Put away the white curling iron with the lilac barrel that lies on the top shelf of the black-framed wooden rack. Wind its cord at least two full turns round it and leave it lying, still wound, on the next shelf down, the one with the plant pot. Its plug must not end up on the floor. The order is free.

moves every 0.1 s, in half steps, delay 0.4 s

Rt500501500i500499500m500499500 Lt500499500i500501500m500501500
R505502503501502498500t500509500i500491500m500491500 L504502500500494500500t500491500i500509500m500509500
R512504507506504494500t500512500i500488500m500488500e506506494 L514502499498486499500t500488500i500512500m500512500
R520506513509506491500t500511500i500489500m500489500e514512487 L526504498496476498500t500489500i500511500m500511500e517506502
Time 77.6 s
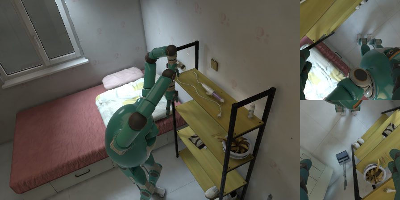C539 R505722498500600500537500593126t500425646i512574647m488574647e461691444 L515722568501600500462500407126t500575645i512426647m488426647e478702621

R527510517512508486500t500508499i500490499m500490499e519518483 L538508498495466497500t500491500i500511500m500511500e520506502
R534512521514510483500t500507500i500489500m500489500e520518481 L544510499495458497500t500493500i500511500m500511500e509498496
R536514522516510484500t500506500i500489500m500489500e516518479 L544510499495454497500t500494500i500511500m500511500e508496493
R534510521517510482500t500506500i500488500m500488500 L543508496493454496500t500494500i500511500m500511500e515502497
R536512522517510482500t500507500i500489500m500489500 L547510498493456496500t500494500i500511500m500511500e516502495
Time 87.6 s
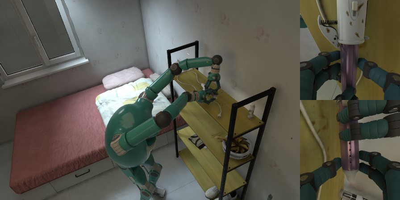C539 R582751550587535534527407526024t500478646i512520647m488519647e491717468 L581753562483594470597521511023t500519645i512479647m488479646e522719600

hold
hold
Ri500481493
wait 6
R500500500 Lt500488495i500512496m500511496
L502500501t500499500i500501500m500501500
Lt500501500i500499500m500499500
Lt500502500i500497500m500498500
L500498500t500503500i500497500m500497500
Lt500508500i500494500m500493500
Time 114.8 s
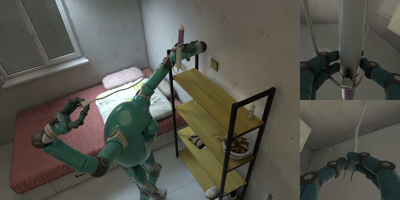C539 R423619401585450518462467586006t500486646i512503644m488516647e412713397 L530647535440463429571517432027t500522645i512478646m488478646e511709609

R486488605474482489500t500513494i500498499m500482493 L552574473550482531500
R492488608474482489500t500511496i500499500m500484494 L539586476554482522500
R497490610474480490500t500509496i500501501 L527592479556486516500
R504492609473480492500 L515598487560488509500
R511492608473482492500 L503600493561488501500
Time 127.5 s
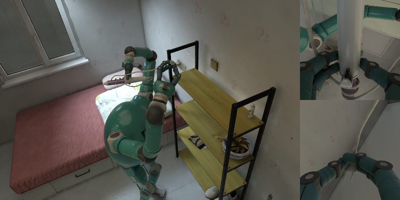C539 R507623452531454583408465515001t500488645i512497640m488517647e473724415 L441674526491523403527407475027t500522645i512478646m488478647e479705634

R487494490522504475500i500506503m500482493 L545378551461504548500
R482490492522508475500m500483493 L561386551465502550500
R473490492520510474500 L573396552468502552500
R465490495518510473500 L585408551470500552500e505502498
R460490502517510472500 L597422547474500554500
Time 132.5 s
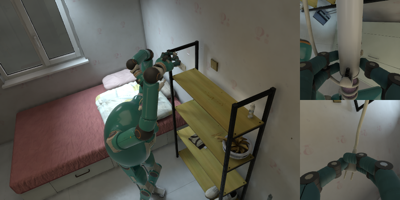C539 R513637498546515587416478549001t500489645i512497640m488517647e468700433 L477712523549563439538422450027t500522645i512478646m488478647e472697626

R519522476511496514500 L484486502499504497500
R533538460518494523500 L474476499495508498500
R542552451524492530500e522556460 L468468499493510497500
R545566448526490536500 L463458499490510498500
R542574451527490538500 L463452499490510498500
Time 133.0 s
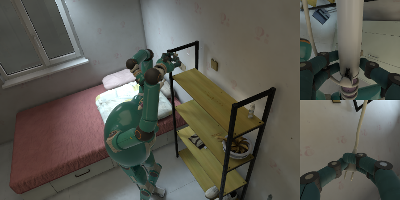C539 R515639495545514588416472547001t500489645i512497640m488517647e469702431 L475711523548562439537422450027t500522645i512478646m488478647e471697626

R538580458526488540500 L466446498487512499500
R537586466526486540500 L471440496485512500500e503498497
R535592476526486540500 L482434496484510502500
R529598484526488540500 L491428496483508503500
R520600494524488539500e508602473 L502424496482508507500
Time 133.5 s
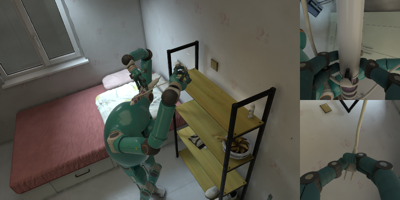C539 R525656482533506594428437529001t500489645i512497640m488517647e476721421 L466700523543556429531417454027t500522645i512478646m488478647e469697627

R514602502524486539500e502602477 L512422497481506509500
R506604511523486541500t500519491 L527422494480506511500
R499602517523486541500 L538424493481506513500
R488596523524486539500 L549430493482506516500
R480594526525486537500 L556438492483504519500
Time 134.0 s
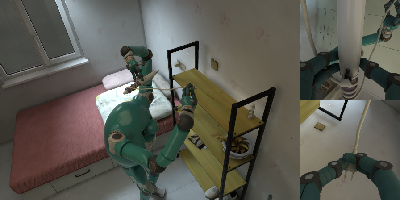C539 R532682479522493597455411504001t500489645i512497640m488517647e479749413 L464680521535545418533412465027t500522645i512478646m488478647e470696625

R469588530527484538500e470604498 L565448492485504520500
R464582532527484538500 L570456490486506522500
R456576535527484538500 L575468489489508526500
R451572537525482537500 L577478490489510526500e544506485
R444564538526482536500 L578490493490510526500e547510488
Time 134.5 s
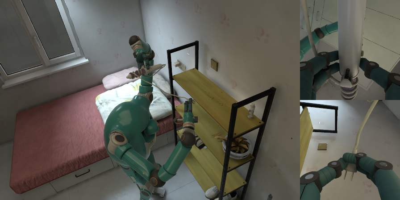C539 R528707485514477596492403478001t500489645i512497640m488517647e474778411 L477662519525537411545414477027t500522645i512478646m488478647e475694621

R437556538526482536500 L579498495490508526500
R429544536527480534500t500516493i500499500m500473487 L574502500491508525500
R429536532526480529500t500510497i500503502m500477490e447564516 L572508501492506523500
R441524524521484522500t500510496e458546512 L558510502494502519500
R456514515513490515500t500513494i500501500m500476488e469532510 L541508501496500514500
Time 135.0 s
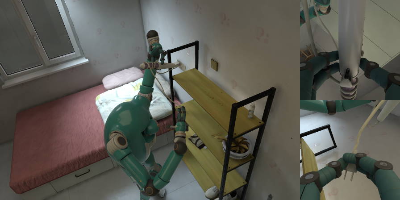C539 R514725494511458590530415457001t500489645i512497640m488517647e462802414 L498657516509534406563425479027t500522645i512478646m488478647e486696618

R475508507506494507500t500517492i500498499m500475488e483518508 L522504501499500508500
Rt500519491i500496498m500473487
R500500500t500520490i500495497m500472486
hold
Rt500515493i500498499m500479491
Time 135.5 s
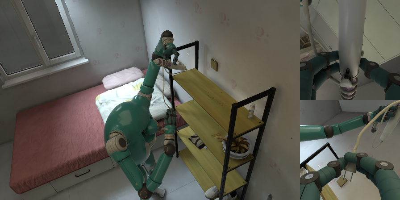C539 R500730499509446584550430449002t500488646i512498641m488516647e452814417 L511659517501531405573435480027t500522645i512478646m488478647e492698617

Rt500505498i500500501m500492497
R500502500t500499500i500502501m500501500 L499498502
Rt500497500i500503500m500502500
Rt500496500i500504500m500502500
Rt500494500i500509501m500504500
Rt500487500i500522504m500512500
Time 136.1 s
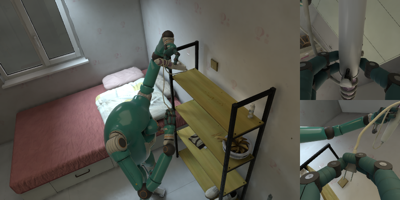C539 R500730499509446584550430450003t500487646i512497641m488518647e452814417 L511659516501531405573435480027t500522645i512478646m488478647e492698617

Rt500481500i500529505m500519500
Rt500482499i500525504m500516499
Ri500520502m500508499
Rt500495500
Rt500498500
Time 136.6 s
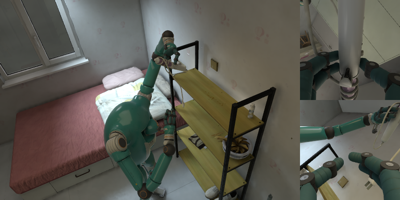C539 R500730499509446584550430450030t500475646i512515644m488528647e452814417 L511659517501531405573435480027t500522645i512478646m488478647e492698617

hold
Ri500502500
R499502497
R498506490 L495498507498502499500
R498510484 L491496516497506501500
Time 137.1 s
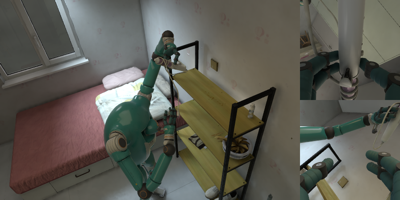C539 R500730499509446584550430450055t500463645i512535646m488536646e452814417 L511659517501531405573435480027t500522645i512478646m488478647e492698617

R497514477 L484494526496508500500
R497520468 L480492535494510499500
R496528459 L473490545491512500500
R496532450e465532515 L469488554489514500500
R498538445498500499500e465528515 L463488564488516497500
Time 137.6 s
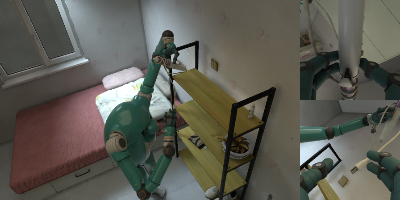C539 R500732496509446584550430450056t500463645i512536646m488536646e449816417 L509659520498529404573435479027t500522645i512478646m488478647e492700619

R502542442495500498500e468516503 L458488575489514495500
R506544442491500496500 L451490586489510491500
R508546442489500495500 L451496590490506489500
R511542446487500494500 L452504594491500490500
R511540450487498494500e501502503 L456516594495492491500
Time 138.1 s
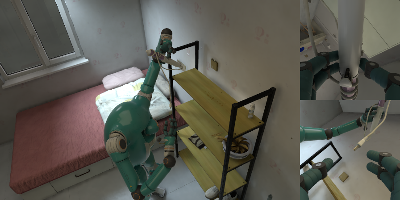C539 R499742483509448585549428451056t500463645i512536646m488536646e440822419 L500656535487520403568431476027t500522645i512478646m488478647e491707629

R512534459489498495500e506504507 L468536591500484496500
R510528467492500499500e503498499 L484556585503476503500
R507520475494500499500 L502574571506474511500
R504514482496500498500 L515586555509474519500
R502506490 L525592542509474524500
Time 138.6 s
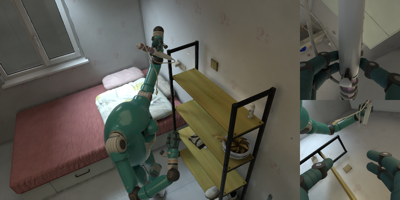C539 R502753469506457590546421459056t500463645i512536646m488536646e438822418 L489659560492515401563424483027t500522645i512478646m488478647e489721642

R501502498498500499500 L527594532510474526500e496570524
L529594524512478527500
L529596517514480528500
L530596511516480529500
L529596508516482529500
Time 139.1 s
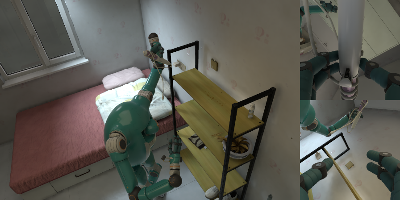C539 R503756465506460591545419462056t500463645i512536646m488536646e437821417 L493682574513522403578437496027t500522645i512478646m488478647e490742651

L526596505517484530500
L526596505518484528500
L527596503518484528500
L525598502518486528500e474538508
L524600504520486529500
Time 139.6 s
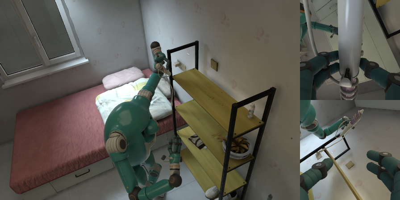C539 R503756465506460591545419462056t500463645i512536646m488536646e437821417 L502709578522539411591460505027t500522645i512478646m488478647e488757654

L524600506520486529500
L522602505518486528500
L519602506517486525500
L517604510516486523500
L516604514516486523500
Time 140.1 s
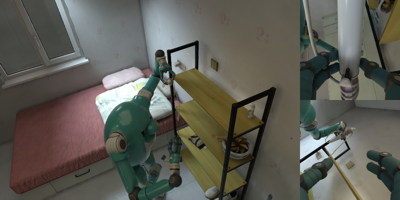C539 R503756465506460591545419462056t500463645i512536646m488536646e437821417 L509736579520559422598483513027t500522645i512478646m488478647e481768656

L512602516514488522500
L510602517512488518500
L508604517508486517500
L503604517505482518500e438550492
L501604518502480516500e430552486
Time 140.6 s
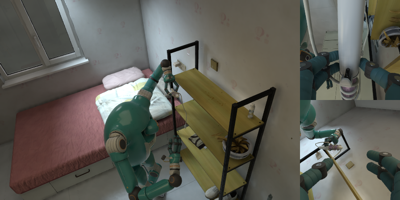C539 R503756465506460591545419462056t500463645i512536646m488536646e437821417 L513765582514574434597503524027t500522645i512478646m488478647e473779656

L500604515498478514500
L500606511494476513500
L498606510493474510500
L501606507494472508500
L509602504495474507500
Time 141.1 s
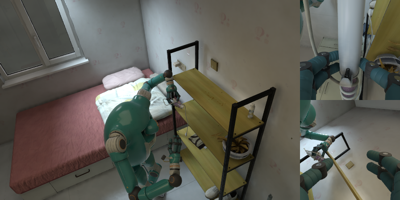C539 R503757465506460591545419462056t500463645i512536646m488536646e437821417 L515794586513578438590517540027t500522645i512478646m488478647e456793653

L522594501500480504500
L530584500505484502500
L536568498511492500500
L537554497513498499500
L532538492515502500500
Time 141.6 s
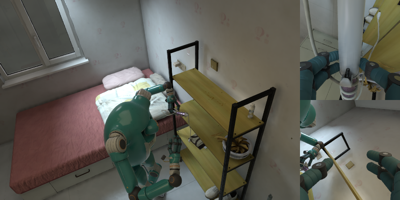C539 R503756465506460591545419462056t500463645i512536646m488536646e437821417 L517822588521576438578526558027t500522645i512478646m488478647e439808643

L526526492514502498500
L518516493512502497500
L513508495508502497500
L505502498504502500500
hold
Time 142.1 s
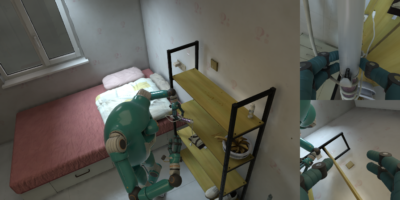C539 R503756465506460591545419462056t500463645i512536646m488536646e437821417 L526836587522582448576519562027t500522645i512478646m488478647e446811642

hold
L500498500
hold
hold
hold
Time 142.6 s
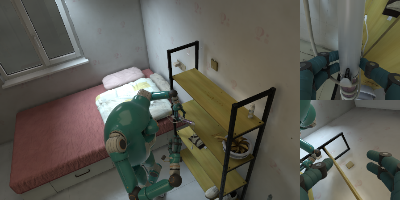C539 R503756465506460591545419462056t500463645i512536646m488536646e437821417 L528837586522584451577516562027t500522645i512478646m488478647e449811642

hold
hold
hold
hold
hold
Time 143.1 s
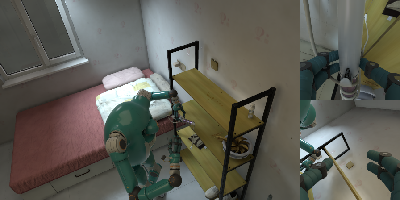C539 R503756465506460591545419462056t500463645i512536646m488536646e437821417 L528837586522584451577516562027t500522645i512478646m488478647e449811642

hold
hold
hold
hold
hold
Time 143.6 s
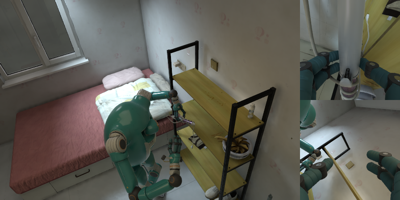C539 R503756465506460591545419462056t500463645i512536646m488536646e437821417 L528837586522584451577516562027t500522645i512478646m488478647e449811642

hold
hold
hold
hold
hold
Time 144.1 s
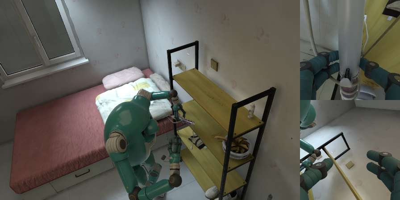C539 R503756465506460591545419462056t500463645i512536646m488536646e437821417 L528837586522584451577516562027t500522645i512478646m488478647e449811642

hold
hold
hold
hold
hold
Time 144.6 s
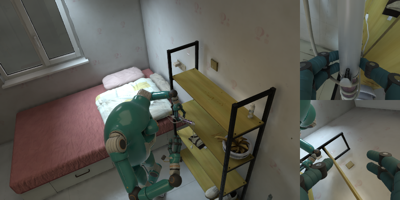C539 R503756465506460591545419462056t500463645i512536646m488536646e437821417 L528837586522584451577516562027t500522645i512478646m488478647e449811642

hold
hold
hold
hold
hold
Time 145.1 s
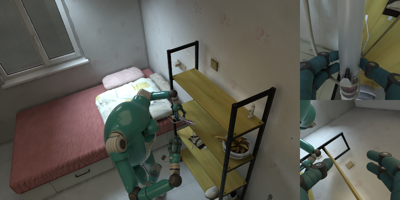C539 R503756465506460591545419462056t500463645i512536646m488536646e437821417 L528837586522584451577516562027t500522645i512478646m488478647e449811642

hold
L508502501502500496500
L516504503503502493500
L527504503505502489500
L536506503506504485500
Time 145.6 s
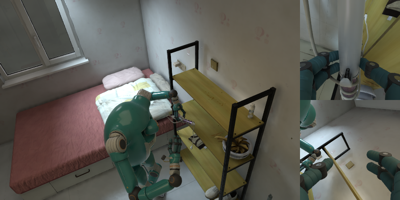C539 R503756465506460591545419462056t500463645i512536646m488536646e437821417 L528837586522584451577516562027t500522645i512478646m488478647e449811642

L547508503510506483500
L557510505513506482500
L565510507517506481500
L567512508519506482500
L569512507520506485500
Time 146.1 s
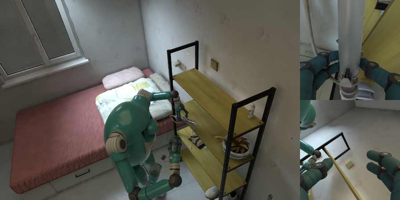C539 R503756465506460591545419462056t500463645i512536646m488536646e437821417 L536839587530584455580504560027t500522645i512478646m488478647e453812641

L569512507522506490500
L567516508525506493500
L560518509525504498500
L549518508522502501500
L539514506516500503500
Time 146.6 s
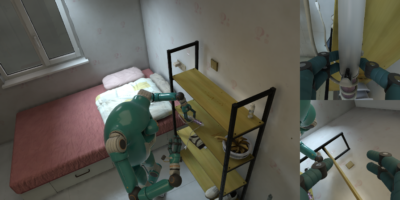C539 R503756465506460591545419462056t500463645i512536646m488536646e437821417 L554842589539586468583483554027t500522645i512478646m488478647e467812641

L526512505512500503500
L518508504510500502500
hold
hold
hold
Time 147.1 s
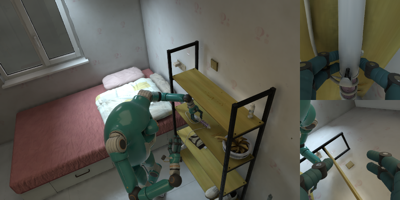C539 R503756465506460591545419462056t500463645i512536646m488536646e437821417 L567847591538591482584474548027t500522645i512478646m488478647e481810638

hold
L500500500
hold
hold
hold
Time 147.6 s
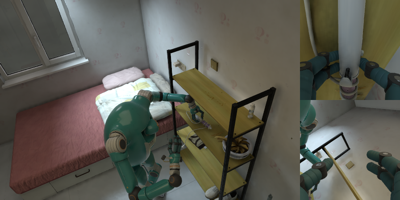C539 R503756465506460591545419462056t500463645i512536646m488536646e437821417 L568848591537591485584474547027t500522645i512478646m488478647e483810638

L500502500
L500506500
L500508500
L500508500
L500508500
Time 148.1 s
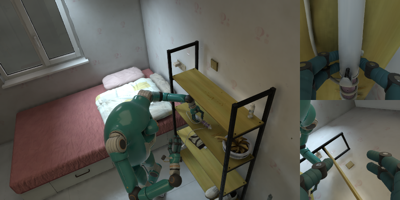C539 R503756465506460591545419462056t500463645i512536646m488536646e437821417 L568848591537591485584474547027t500522645i512478646m488478647e483810638

L500510500
L498510499
L500498500
L500498500
hold
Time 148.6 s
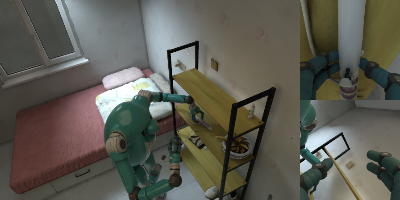C539 R503756465506460591545419462056t500463645i512536646m488536646e437821417 L568850591538591484584474547027t500522645i512478646m488478647e482811637

hold
hold
hold
hold
hold
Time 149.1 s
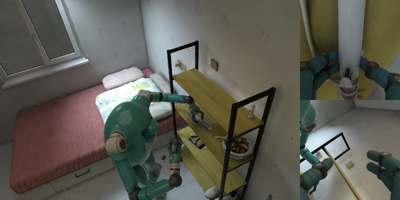C539 R503756465506460591545419462056t500463645i512536646m488536646e437821417 L568850591537591484584474547027t500522645i512478646m488478647e482811637

hold
hold
Lt500478491i500517494m500518493
L498500499t500490496i500507497m500508497
Lt500505500i500495500m500495500
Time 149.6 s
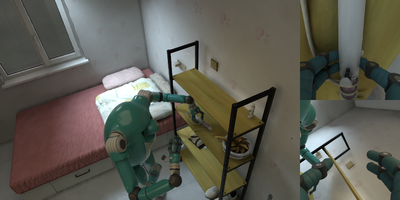C539 R503756465506460591545419462056t500463645i512536646m488536646e437821417 L568850591537591484584474547027t500522645i512478646m488478647e482811638

Lt500512501i500490501m500490500
Lt500512501i500489501m500489500
Lm500490500
Lt500503500i500497500m500493500
Lm500495500
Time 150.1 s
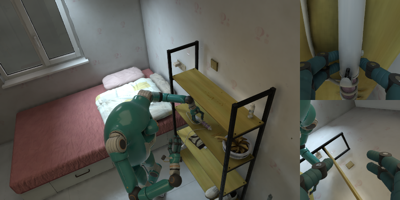C539 R503756465506460591545419462056t500463645i512536646m488536646e437821417 L568850591537591485584474547034t500526645i512474646m488475647e482811638

hold
L500502500m500498500
Lm500499500
L500500500m500501500
L499498502
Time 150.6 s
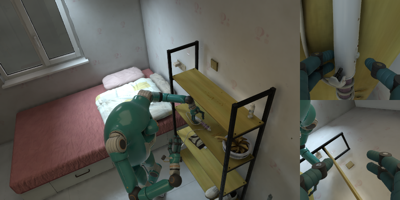C539 R503756465506460591545419462056t500463645i512536646m488536646e437821417 L568850591537591485584474547051t500534646i512467647m488465647e482811638

L499494502m500502500
L497492501497502497500
L495486502494502493500m500502500
L491482505492502492500
L489476506491504491500
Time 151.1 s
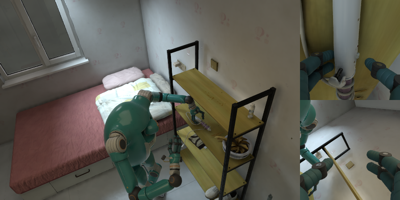C539 R503756465506460591545419462056t500463645i512536646m488536646e437821417 L568850591537591485584474547051t500534646i512467647m488465647e482811638

L485468504488506488500
L479460504485506485500
L465458500483508484500
L450458493480510485500
L438462486479512488500
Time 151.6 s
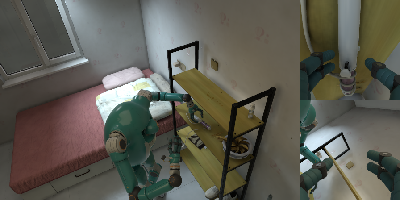C539 R503756465506460591545419462056t500463645i512536646m488536646e437821417 L565844592544587476583471547050t500534646i512467647m488467647e475810641

L432470481481512494500
L429478477484512497500
L429482477485512500500
L435484480486512502500
L445488482488510503500
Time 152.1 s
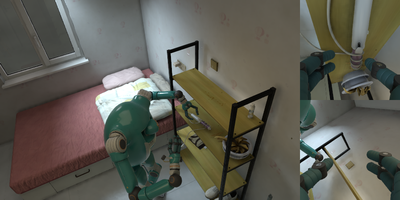C539 R503756465506460591545419462056t500463645i512536646m488536646e437821417 L551834589550576458584469544050t500534646i512467647m488467647e456810643

L456490485492508503500
L468492488495506502500
L482496492496504500500
L493500497
L498500499
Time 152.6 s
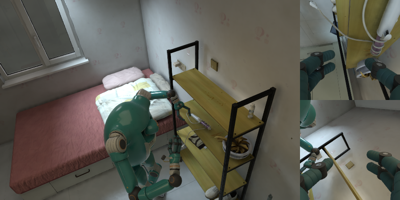C539 R503756465506460591545419462056t500463645i512536646m488536646e437821417 L535830584545571445588474539050t500534646i512467647m488467647e442808643

hold
L500500500
hold
hold
hold
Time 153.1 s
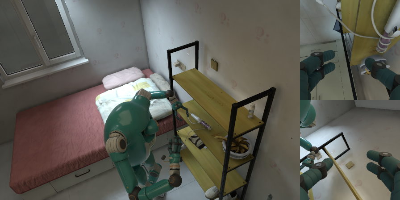C539 R503756465506460591545419462056t500463645i512536646m488536646e437821417 L533829583544570443589475538050t500534646i512467647m488467647e440808643

hold
hold
hold
hold
hold
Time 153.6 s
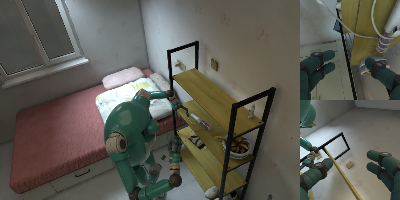C539 R503756465506460591545419462056t500463645i512536646m488536646e437821417 L532829583544570443589475538050t500534646i512467647m488467647e440808643

hold
hold
hold
hold
hold
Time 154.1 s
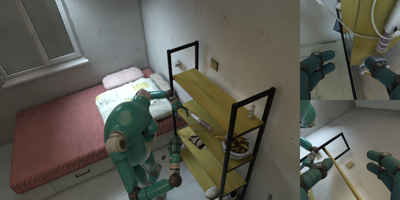C539 R503756465506460591545419462056t500463645i512536646m488536646e437821417 L532829583544570443589475538050t500534646i512467647m488467647e440808643

done
